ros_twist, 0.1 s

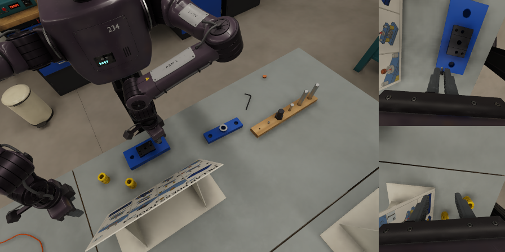R 479 -315 167, 0 0 -100, -95 -30 0, 52. L 341 14 111, 0 0 -100, -97 -22 0, 9. Base. Camera 792 17 856, -51 16 -85, 42 90 -9

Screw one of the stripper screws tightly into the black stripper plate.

right_twist: {linear: {x: 0.000, y: 0.000, z: 0.000}, angular: {x: 0.00, y: 0.00, z: 0.00}}
right_gripper: {position: 0.052}
left_twist: {linear: {x: -0.058, y: -0.208, z: -0.046}, angular: {x: 0.02, y: 0.01, z: 0.09}}
left_gripper: {position: 0.000}
cmd_vel: {linear: {x: 0.000, y: 0.000}, angular: {z: 0.00}}
